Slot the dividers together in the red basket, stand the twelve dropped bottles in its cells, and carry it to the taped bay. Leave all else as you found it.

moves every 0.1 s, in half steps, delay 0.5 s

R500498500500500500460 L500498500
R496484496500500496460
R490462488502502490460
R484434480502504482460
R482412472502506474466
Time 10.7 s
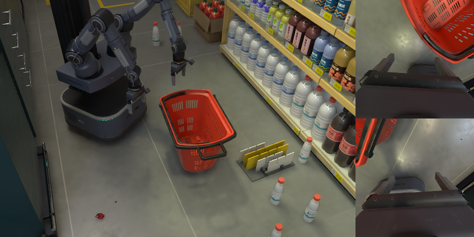C541 R443817632500600500448500415110e411687638 L503817699500600500448500415110e477694736

R484398468502506468500
R486392466500510464500
R490394466498512464500
R494392466498512464500
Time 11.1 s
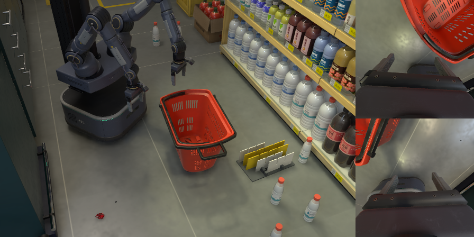C541 R442812631504600501447503415085e407685637 L503817699500600500448500415110e477694736

R498394468496514466500
R500394468494516466500
R502398470492516466500
R502402474492514466500
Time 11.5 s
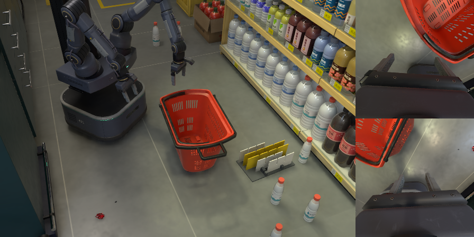C541 R439792624527596500444516418058e380674635 L503817699500600500448500415110e477694736

R502400478490514468500
R500398480490516466500
R498398486490516466500
R494396490488516466500
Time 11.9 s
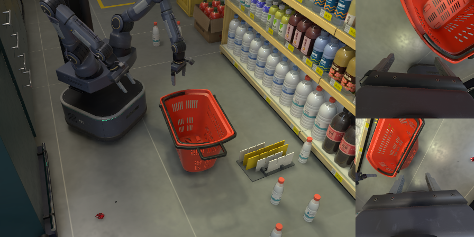C541 R438770617550586493442527423058e355670642 L503817699500600500448500415110e477695736

R492396496488516468500
R488396500486516470500
R486406504488514474500
R486422508492510482500
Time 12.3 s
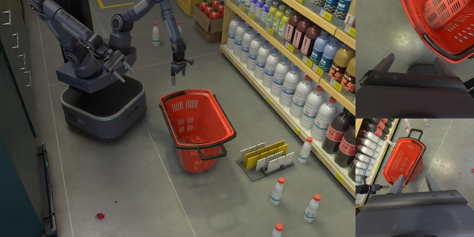C541 R439750613567572481441536428058e338670651 L503817699500600500448500415110e477695736

R492454506496504490500
R496480504
hold
hold
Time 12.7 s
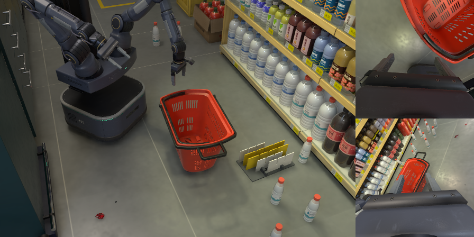C541 R437728612578553467442542431058e325673663 L503817699500600500448500415110e477695736

R498502500500500502466 L500500504500502500460
R490516498502498508500 L506506522500510500460
R482534498504494518500 L514514542500520500460
R470552496506490528500 L523522564500530500460
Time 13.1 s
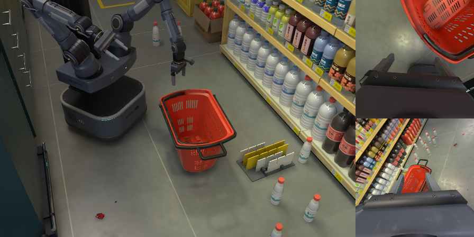C541 R435720613580547463442544431058e320676670 L503817699500600500448500415110e477695736

R464562494508488534500 L527526576500536500460
R460566494508488536500 L529528582500538500460
R460566494508488536500 L531528584500538500460
R458568494508488536500 L531528584500538500500
R458568494508488536500 L531528584500540498500
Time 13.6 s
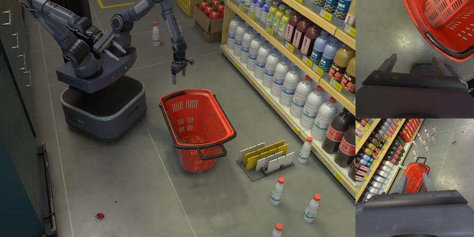C541 R433724612578552465441542431034e320676669 L504819703500600500442500418089e478695738

R456566494508488538500 L531530584500540498500
R458564492508488536500 L529530582500540500500
R456566492508488536500 L531530584500540500500
R456566494508488538500 L529526582500538500500
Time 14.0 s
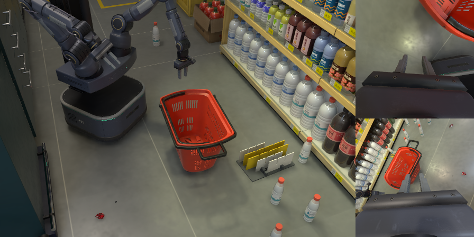C541 R426737611565572475438531428024e322675664 L510825719499600500423500437032e483699750

R456564492508488538500 L523520566500532500500
R456564492508488538500 L518516550500524500500
R456562492508488536500 L510508526500514498500
R456558492508488534500 L502502510
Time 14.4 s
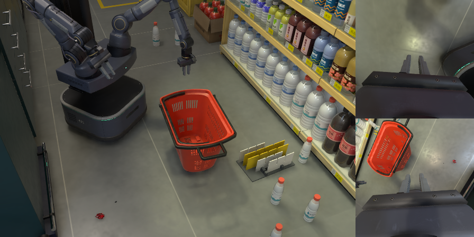C541 R417751610546587485438519424024e329672659 L516831736500600500408500461020e487705763

R464550494506490528500
R474536496504492520500
R486518498502496512500 L500498500
hold
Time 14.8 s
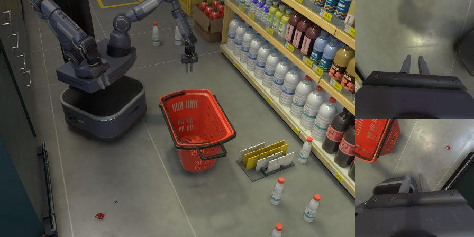C541 R408765608522597494442508419024e340670652 L522836750499600500401499483020e488711774

hold
hold
hold
hold
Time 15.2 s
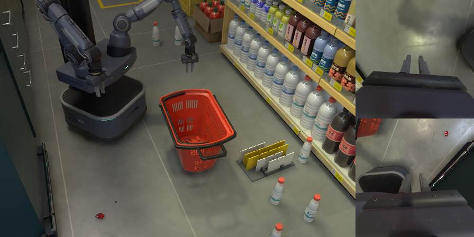C541 R401776607502600500447501415024e350669644 L522836751500600500401500485020e488711775

B501503498
B502508493
B503514488
B504519483
B505524478
B506530473
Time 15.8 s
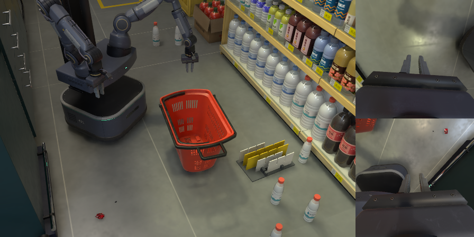C541 R401776607500600500448500415024e351670643 L522836751500600500401500485020e488711775

B508535469
B510541464
B511546459
B512551455
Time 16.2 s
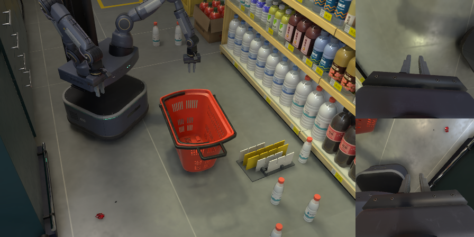C541 R401776610500600500445500416024e352670648 L526836751500600500401500488020e494711775

B513553453
B514557449
B515560446
B516565442
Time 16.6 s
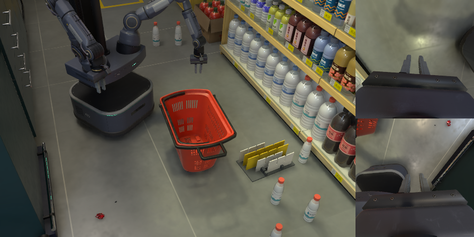C541 R401776618500600500438500422024e356670660 L538836747500600500400500497020e508711775

B517568440
B518570437
B519571436
B519574434
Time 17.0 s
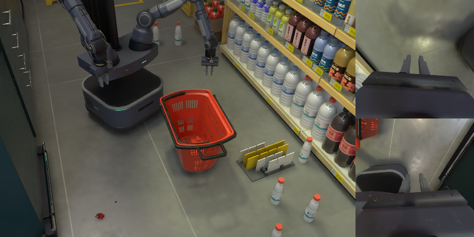C541 R403776631500600500428500431024e364670679 L557836741500600500401500511020e530711772

B520576433
B520575433
B520576431
B520576432
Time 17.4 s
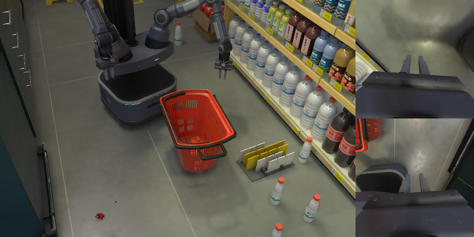C541 R408776647500600500417500444024e378670701 L578836729500600500404500527020e558711764

B519575433
B519573435
B519572435
B518570437
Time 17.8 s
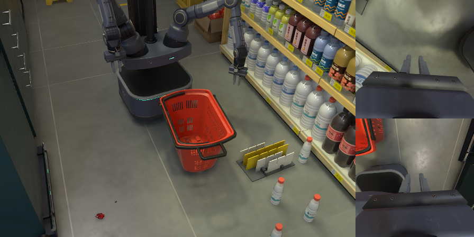C541 R417776664500600500408500461024e398670722 L600836711500600500411500545020e586711750

B518569438
B516565443
B516564443
B514559448
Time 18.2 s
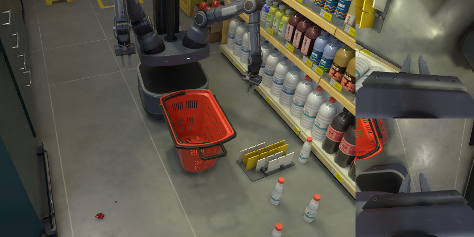C541 R429776679500600500402500479024e422670740 L618836690500600500421500562020e612711730

B514556449
B513551454
R498500502 B511546459
B510542463
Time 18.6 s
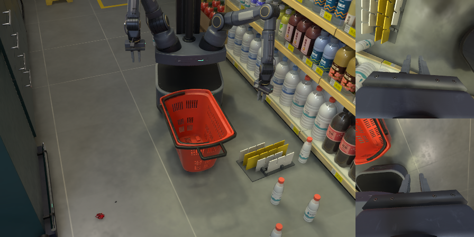C541 R443776690500600500400500497024e446670751 L630836667500600500434500575020e632711708

B508537467
B508533471
B506528476
B505522481
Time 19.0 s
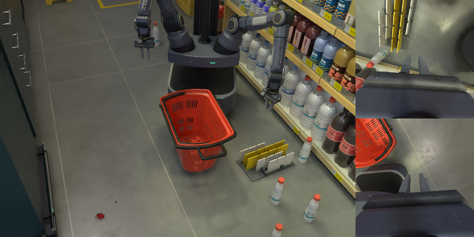C541 R455776697500600500401500512024e467670757 L637836647500600500445500584020e644711687

B503515486
B502510491
hold
hold
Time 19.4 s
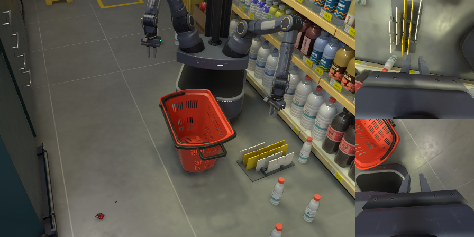C541 R464776701500600500402500522024e482670760 L640836633500600500454500589020e651711673

hold
hold
hold
R500502502 L500502500
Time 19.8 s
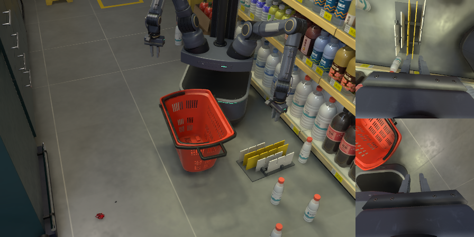C541 R468776702500600500403500526024e489670760 L641836627500600500458500591020e654711666

R500514502e500514500 L500512500e500514500
R500530502e500532500 L500528502e500530500
R500544500e500544498 L500544502e500544500
R500552500e498546494 L500552500e500552496
R500554500e496546492 L500554500e500554494
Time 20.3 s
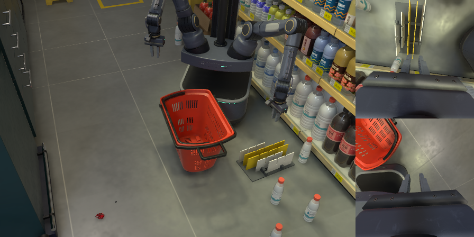C541 R468776702500600500403500526024e489670760 L641836627500600500458500591020e654711666

R500546502e498544498 L500546500e500546498
R500538502e500542502 L500538502e500540500
R500540502e502544500 L500540502e500542500
R498540500e500544500 L500540500e500542500
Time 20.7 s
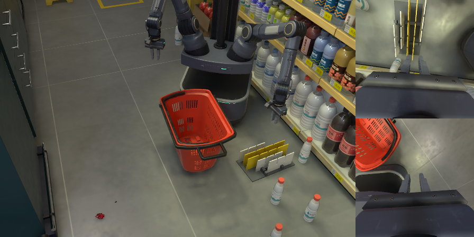C541 R468782702500600500403500526024e489675760 L641842627500600500458500591020e654716665

R500534500e502544504 L500534500e500538504
R500520502e504532508 L500518500e500524506
hold
L500498500
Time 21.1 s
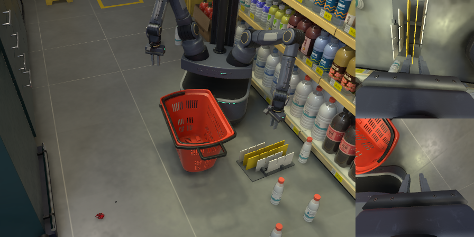C541 R468792702500600500403500526024e488684759 L641853627500600500458500591020e654726665

hold
hold
L500504500
L494524496
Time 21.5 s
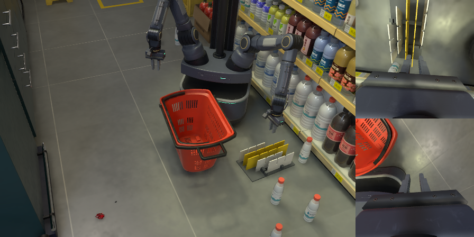C541 R468799702500600500403500526024e489692760 L641859627500600500458500591020e654734666

L488548492
L482576490
L480592486
L482596486500502500500
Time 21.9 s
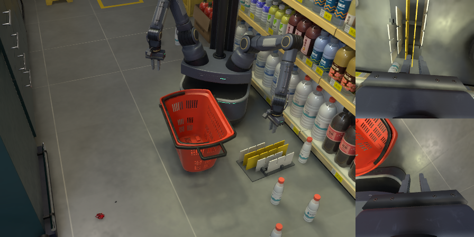C541 R468799702500600500403500526024e489692760 L641859627500600500458500591020e654734666

L484588488
L490574494
L496562498
L500548500
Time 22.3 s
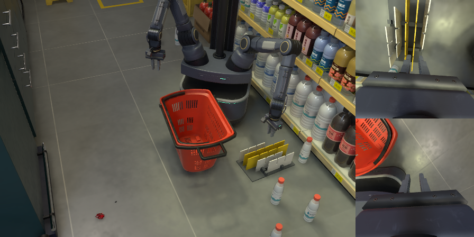C541 R468799702500600500403500526024e489692760 L639869625500600500458500591020e652741661

L500542500
L500524498
hold
hold
